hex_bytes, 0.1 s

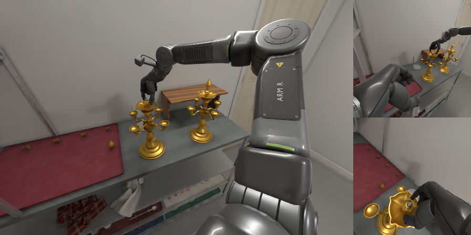R -128 266 537, -12 98 -14, -66 3 75, 27, tips 15 17 125, 15 75 125, 6 44 74, -10 40 66, -22 39 60. L -403 220 118, 65 71 26, 17 20 -97, 40, tips 15 -20 124, 21 -74 125, 4 -74 125, -12 -75 122, -27 -77 109. Base. Head -47 33. Camera 585, 1 56 83, 100 -2 0

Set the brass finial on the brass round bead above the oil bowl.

78A7FE783800800800B69800800800800800800800800800800800800800800800800800800800800800964800800800800800800800800800800800800800800800800800800800800
